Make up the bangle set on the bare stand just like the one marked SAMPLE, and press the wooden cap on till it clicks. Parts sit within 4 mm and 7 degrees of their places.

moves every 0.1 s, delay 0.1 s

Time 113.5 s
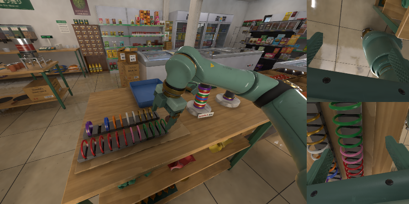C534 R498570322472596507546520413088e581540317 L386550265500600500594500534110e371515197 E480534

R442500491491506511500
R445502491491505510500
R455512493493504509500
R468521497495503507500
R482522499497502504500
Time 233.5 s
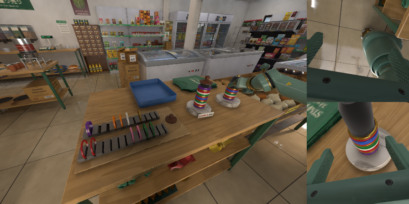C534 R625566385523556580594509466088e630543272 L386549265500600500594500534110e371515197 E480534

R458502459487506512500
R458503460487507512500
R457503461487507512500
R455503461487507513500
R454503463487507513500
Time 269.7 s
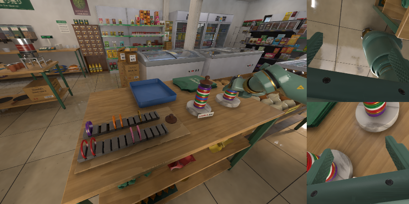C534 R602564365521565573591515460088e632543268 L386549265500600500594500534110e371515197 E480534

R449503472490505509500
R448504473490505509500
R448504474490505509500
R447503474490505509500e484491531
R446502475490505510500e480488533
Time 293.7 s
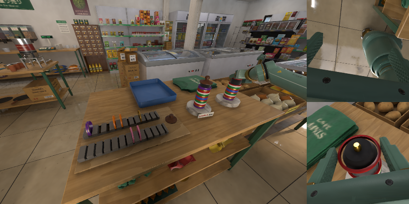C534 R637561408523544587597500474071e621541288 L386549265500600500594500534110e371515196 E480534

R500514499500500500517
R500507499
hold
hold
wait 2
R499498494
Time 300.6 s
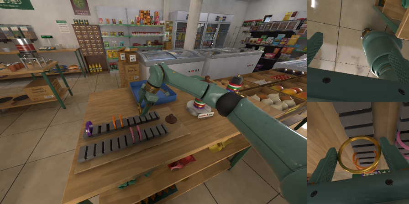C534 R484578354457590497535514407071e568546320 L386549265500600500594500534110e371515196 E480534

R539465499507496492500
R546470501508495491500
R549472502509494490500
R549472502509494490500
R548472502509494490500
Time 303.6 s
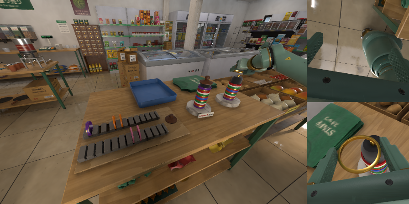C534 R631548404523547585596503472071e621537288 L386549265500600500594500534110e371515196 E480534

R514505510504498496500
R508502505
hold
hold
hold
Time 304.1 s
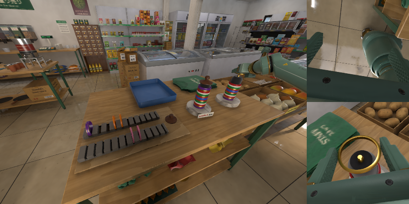C534 R637550408523542588597500474071e620537289 L386550265500600500594500534110e371515196 E480534

R500504499
R499510499
R500516500
R500521500499500501500
R500523500
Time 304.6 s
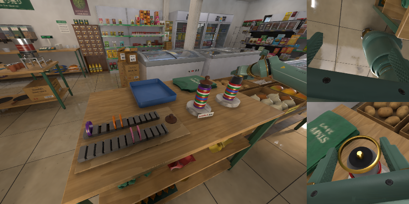C534 R637555408523542588597500474071e621539289 L386550265500600500594500534110e371515196 E480534

R500523499
R500519499
R500512499500500500517
R500506500
hold
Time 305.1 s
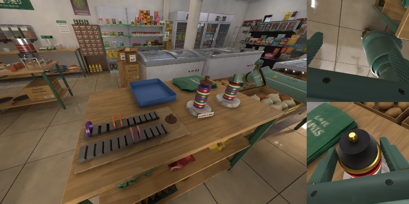C534 R636565408523543587597500474084e621541289 L386550265500600500594500534110e371515196 E480534

hold
R500499499
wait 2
R498497493
R496495485
R494491474499501501500
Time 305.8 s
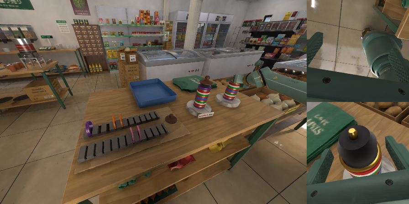C534 R636564405523543587597500474088e623541285 L386550265500600500594500534110e371515196 E480534

R491489465498501502500
R486488457497501503500
R481489453496502504500
R473492454494503506500
R465497457493503507500
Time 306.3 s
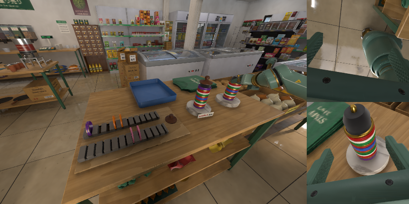C534 R626559383524550584595505470088e631544269 L386550265500600500594500534110e371515197 E480534

R459501462492504508500
R455503466491505508500e500501501
R452504469491505509500e497499508
R451505470491504509500e496496511
R450504471490504509500e494493515
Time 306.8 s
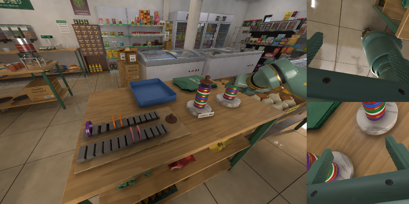C534 R603560365521564574591514461088e632543268 L386549264500600500594500534110e371514196 E480534

R449504472490505509500
R448504474490505509500
R448505476490505509500
R447504477491505509500e482487532
R445504479491504509500e479484533
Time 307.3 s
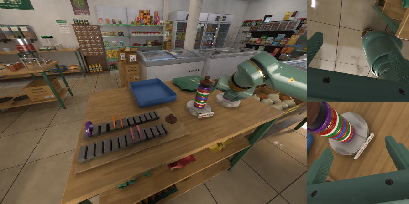C534 R575563352516578561584522450088e625539282 L386550265500600500594500534110e371515196 E480534

R445504480491504509500e474483535
R444504482490505509500e471485535
R443504484490505509500e468488535
R443503485491504509500e465489533
R443503486491504509500
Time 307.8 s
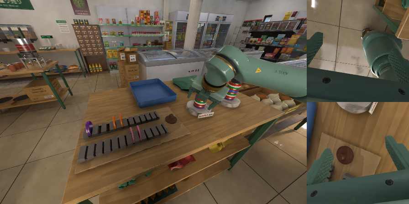C534 R545565343507588546575526439088e609531300 L386550265500600500594500534110e371515196 E480534

R442503489491505509500
R441504491491505509500
R442503492492504509500
R442503493492504509500
R442503493492504509500
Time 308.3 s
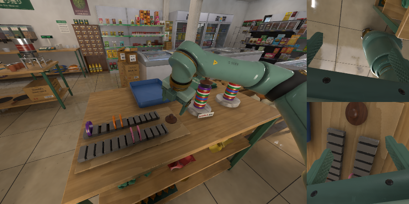C534 R515566339496595532565526429088e586531314 L386549265500600500594500534110e371515196 E480534

R442503494492504509500
R442502494492504509500
R442502494492504509500
R442502494492505510500
R442502494492505510500
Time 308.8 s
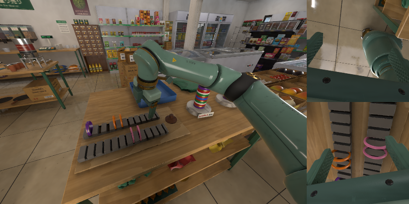C534 R484568336484597518555524420088e561536320 L386550265500600500594500534110e371515196 E480534

R441502494492504509500
R442502494492504509500
R441501494492505510500
R441501494493505510500
R441502494493505509500
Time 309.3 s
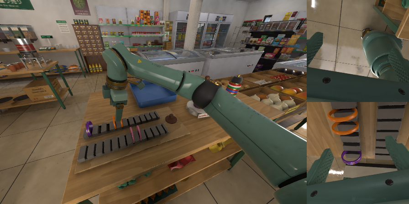C534 R453569333470595505544519412088e536541318 L386549265500600500594500534110e371515196 E480534

R442502495492504509500
R444504495493504509500
R454513497495504508500
R467522499496503506500
R482522502498502504500
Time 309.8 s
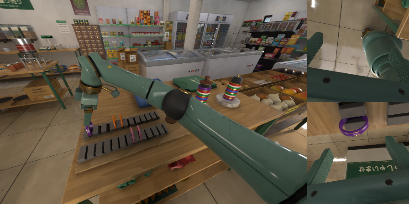C534 R428574332458591496536512407088e515544308 L386550265500600500594500534110e371515197 E480534

R493518502
R498509501
hold
hold
hold
R500504501
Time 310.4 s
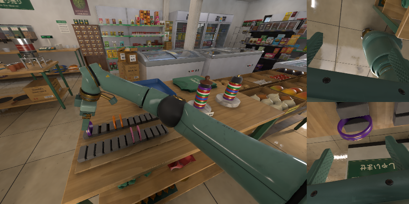C534 R426579332456590496535513407088e514547307 L386550265500600500594500534110e371515196 E480534

R500510501
R499518502
R498523503
R498526503
R499524502
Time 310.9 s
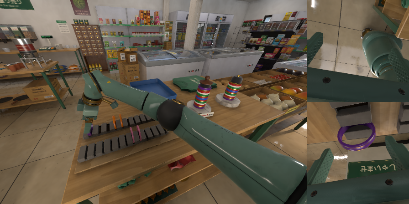C534 R425588333456590496535513407088e513552306 L386550265500600500594500534110e371515196 E480534

R499519502
R499513501
R500506500
hold
hold
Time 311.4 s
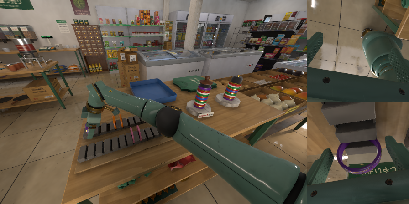C534 R424596334456590496535513407088e513555305 L386550265500600500594500534110e371515196 E480534

R500499499500500500476
hold
hold
hold
R501498500
R501493500500500500490
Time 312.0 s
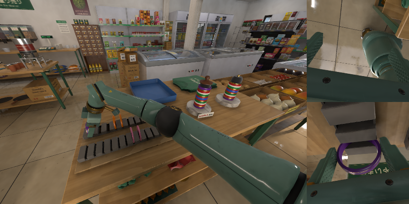C534 R424595334457590496535513407071e513555305 L386550265500600500594500534110e371515196 E480534

R500485499
R501474498
R503464496
R512457497502499499500
R522456499503498497500
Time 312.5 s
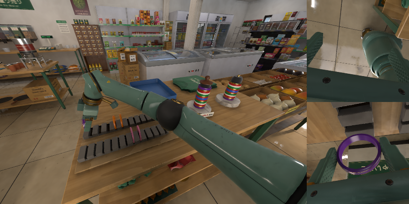C534 R426580333457590497535514407071e515547308 L386550265500600500594500534110e371515196 E480534

R535464504504497495500
R545475510506496493500e532486517
R552481513507496492500
R554483514507496491500
R553483514507495491500
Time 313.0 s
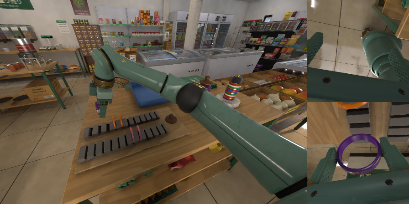C534 R450566338467594506543520412071e533539316 L386550265500600500594500534110e371515196 E480534

R553483515507495491500
R554483515507496491500
R554483515507496492500
R553483514507495492500
R553482515507495491500
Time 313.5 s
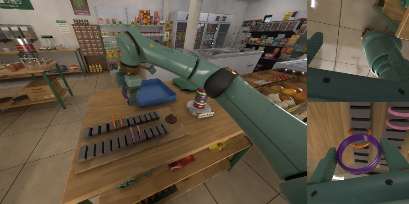C534 R478557346480597517553525419071e553529319 L386550265500600500594500534110e371515196 E480534

R553482515507496491500
R554482515508496491500
R554482515508496491500
R553482514507496492500
R553482515507496492500
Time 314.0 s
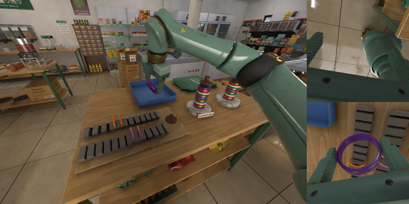C534 R506548353493595529563527427071e573520315 L386550265500600500594500534110e371515196 E480534

R554482515508496491500
R554481515508496491500
R553481515508496492500
R554482516508495492500
R553484516508495491500
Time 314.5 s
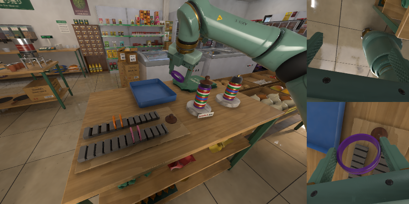C534 R534539361503591542573527437071e591515307 L386550265500600500594500534110e371515196 E480534

R553486517508496491500
R553488517508496491500
R553490518508496491500
R554491519508496491500
R553494520508496492500
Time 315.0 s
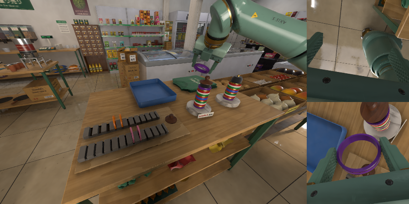C534 R562533371513582555581523447071e605517299 L386550265500600500594500534110e371515196 E480534

R552497521509495492500
R552499522509495491500
R552501522509496491500
R551504523509496491500
R550506523509495492500
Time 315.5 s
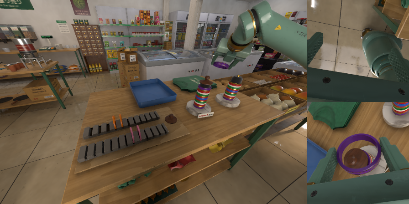C534 R590533382520570568589517457071e616526292 L386550265500600500594500534110e371515196 E480534

R550508524508495492500
R548510525509496492500
R547513525509496492500
R546515525509495492500
R546517525509495492500
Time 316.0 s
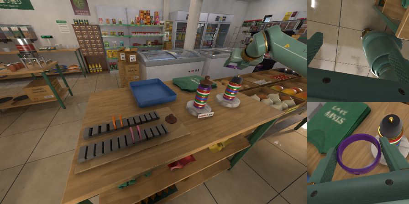C534 R616540396523556579594509467071e621534288 L386550265500600500594500534110e371515196 E480534

R543517525508496492500
R538516522508496493500
R532514519507496494500
R524510514505498496500
R515506509503499498500
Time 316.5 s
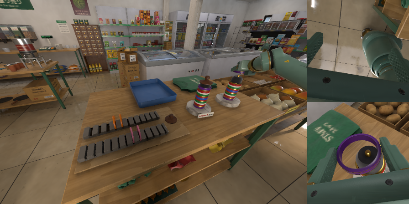C534 R635548407523543587597500474071e620538289 L386549265500600500594500534110e371515196 E480534

R507503504
hold
hold
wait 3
R499500500
hold
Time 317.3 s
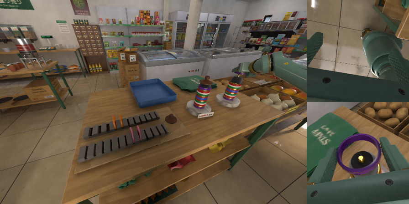C534 R637549408523543587597500474071e620538289 L386550265500600500594500534110e371515196 E480534

hold
hold
R500503499
R500509500
R501516500
R502520500
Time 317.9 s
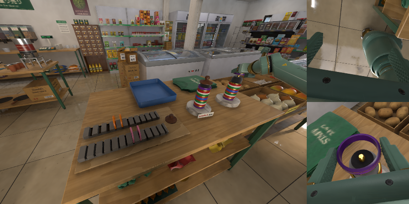C534 R636553408523543587597500474071e620539289 L386550265500600500594500534110e371515196 E480534

R501522500e502501497
R500521499
R500516499
R500512499500499500517
R500506499
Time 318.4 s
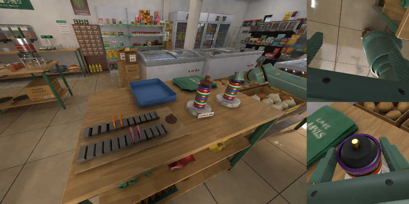C534 R637562408523542587597500474073e621540288 L386549264500600500594500534110e371515196 E480534

R500502500500500500500
R500500500
hold
hold
hold
R500499499
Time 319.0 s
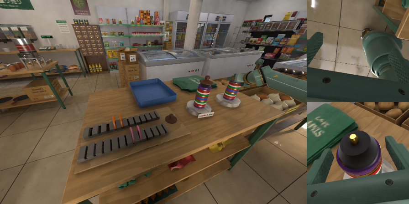C534 R637563408523542588597500474088e621540288 L386549264500600500594500534110e371515196 E480534

R501498499
hold
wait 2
R498496494
R496492487500499500500
R493487478500497500500
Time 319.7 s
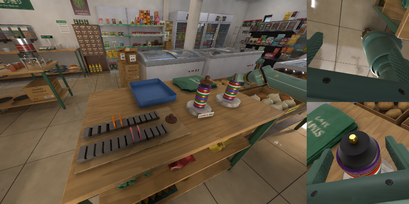C534 R636562407523543588597500475088e623540286 L386549264500600500594500534110e371515196 E480534

R488484470499496500500
R479487463498493500500
R469492460498489499500
R461499461497486499500
R456506464497484500500
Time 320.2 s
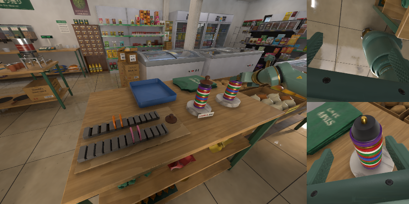C534 R625556389512544589599498487088e631544269 L386549264500600500594500534110e371515196 E480534

R453510467496483500500
R453511469496483499497
R451511469496483499500
R450511470497483500497
R448511472497483500500e503504493
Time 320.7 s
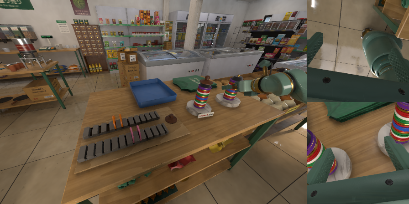C534 R600561372487549586599497517081e634546259 L386549264500600500594500534110e371515196 E480534

R447511473496482499496e500504498
R447511475496482499500
R446512477496482500494
R445511480496483500500
R444511483497483500493
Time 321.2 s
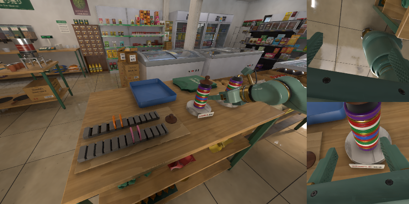C534 R572567359463554575589497546071e634546261 L386549265500600500594500534110e371515196 E480534

R443511485497483499500
R444511486496483499493
R446514487497484499500
R451519488497485500500
R463526491498489500500
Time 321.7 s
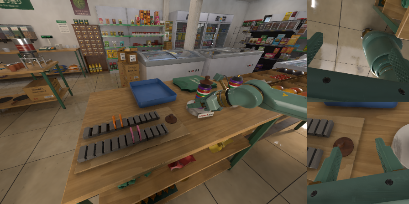C534 R543574352444559558571498571057e628543276 L386549265500600500594500534110e371515196 E480534

R477531494499493500500
R490527496
R497518498500499500497
R500509499
hold
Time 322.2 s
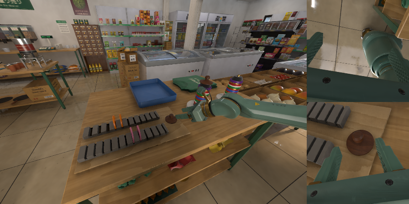C534 R534587350439560552564499577057e626544281 L386549265500600500594500534110e371515196 E480534

hold
hold
hold
hold
hold
R497502502
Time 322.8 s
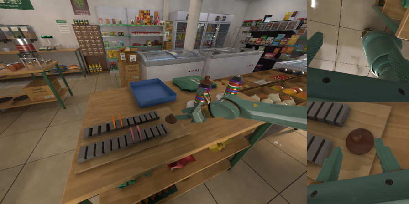C534 R534587350439560552564499577054e626544281 L386549265500600500594500534110e371515196 E480534

R493505505500500500496e495497510
R489509508
R486511511500500500494
R485514511
R486513511500500500496
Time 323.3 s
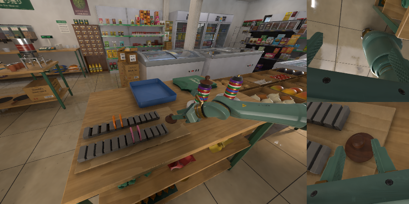C534 R528592355439560551564500577044e621544289 L386549264500600500594500534110e371515196 E480534

R489510509
R493507506
R496503502
hold
hold
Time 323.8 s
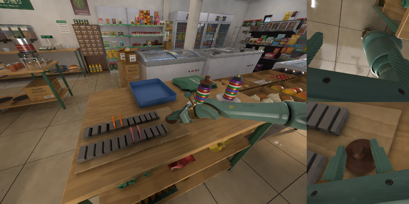C534 R524595358439560551564500577040e617545293 L386549264500600500594500534110e371515196 E480534

hold
R501500500500500500477
hold
hold
hold
R500497500500500500490
